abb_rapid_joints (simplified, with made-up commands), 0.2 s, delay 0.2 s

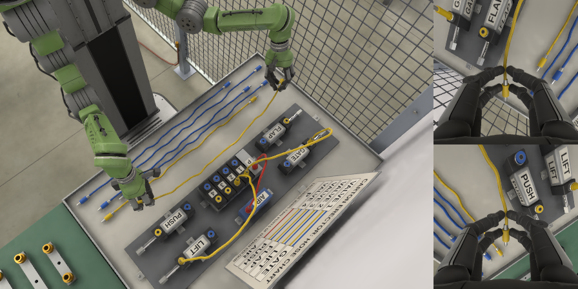R joints 10 -6 43 86 54 -135 69, 538 -262 104, 29 1 -96, 85 -45 25, 1, tips 18 -8 148, 18 9 148, -18 12 146, -18 -12 146. L joints 29 -16 69 60 59 -122 41, 526 358 112, 35 -14 -93, -87 -41 -27, 1, tips 19 7 148, 18 -10 148, -18 -12 146, -18 12 146. Torso joints 753. Base. Camera 881 -294 1159, -29 28 -91, 67 74 1
T_ROB_R: MoveAbsJ [9.9,-5.8,43.0,85.7,53.9,-135.1,69.0], v10, fine, tool0;
T_ROB_R: g_MoveTo 0.7;
T_ROB_R: Set_thumb [18.2,-7.9,147.6];
T_ROB_R: Set_index [18.4,8.7,147.7];
T_ROB_R: Set_middle [-18.4,12.1,146.4];
T_ROB_R: Set_ring [-18.4,-12.4,146.2];
T_ROB_L: MoveAbsJ [28.7,-16.0,69.4,60.2,59.1,-122.0,40.8], v10, fine, tool0;
T_ROB_L: g_MoveTo 1.1;
T_ROB_L: Set_thumb [18.7,7.5,147.6];
T_ROB_L: Set_index [18.4,-9.7,147.5];
T_ROB_L: Set_middle [-18.4,-12.1,146.4];
T_ROB_L: Set_ring [-18.4,12.4,146.4];
Set_torso [753.5];
Set_base [0.0,0.0,0.0];

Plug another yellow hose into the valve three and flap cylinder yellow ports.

T_ROB_R: MoveAbsJ [8.8,-9.5,40.9,94.3,45.3,-120.1,74.1], v200, fine, tool0;
T_ROB_R: g_MoveTo 0.0;
T_ROB_R: Set_thumb [18.2,7.3,140.2];
T_ROB_R: Set_index [18.4,-12.1,137.4];
T_ROB_R: Set_middle [-18.4,-5.7,138.9];
T_ROB_R: Set_ring [-18.4,5.1,138.7];
T_ROB_L: MoveAbsJ [33.4,-21.3,69.2,66.5,64.5,-110.2,41.6], v150, fine, tool0;
T_ROB_L: g_MoveTo 0.0;
T_ROB_L: Set_thumb [18.7,-7.4,140.6];
T_ROB_L: Set_index [18.4,10.4,138.3];
T_ROB_L: Set_middle [-18.4,5.4,138.7];
T_ROB_L: Set_ring [-18.4,-4.9,138.6];
Set_base [0.1,0.0,0.0];
